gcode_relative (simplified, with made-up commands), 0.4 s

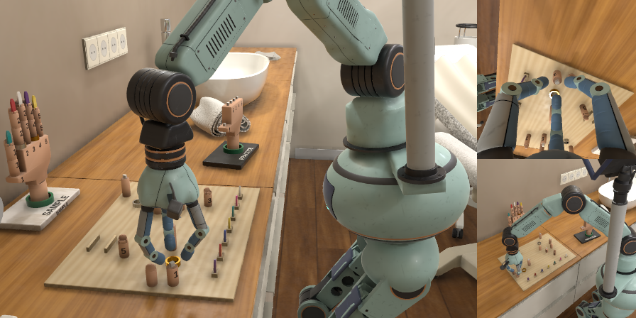R 338 468 73, 0 1 -100, 99 -15 0, 30, tips 0 -23 147, 20 12 146, -20 12 147. Base. Camera 150 1108 482, 12 -93 -36, -99 -12 -1

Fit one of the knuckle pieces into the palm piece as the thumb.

G91 G1 X0.9 Y-0.2 Z-5.5 A0.0 B0.0 C1.0 S30.2
